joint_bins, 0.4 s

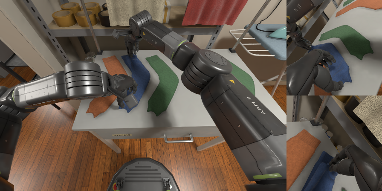R joints 96 -6 -76 34 -113 59 -166, 715 70 857, 0 0 -100, 89 46 0, 0, tips 16 40 126, 22 53 127, 9 52 128, -12 47 122, -28 49 109. L joints 78 37 -63 136 53 -94 58, 403 61 877, 2 0 -100, -88 48 -1, 60, tips 15 -9 124, 21 -84 125, 4 -84 125, -13 -84 122, -28 -87 109. Torso joints 181. Base. Head 0 46. Camera 156 1 1251, 57 0 -82, 0 -100 0

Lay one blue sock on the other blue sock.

131 122 125 114 136 124 121 0 128 128 128 128 128 128 128 128 128 128 128 128 128 128 128 128 128 128 128 128 128 128 160 128 128 128 128 128 128 128 128 128 128 128 128 128 128 128 128 128 128 128 128 128
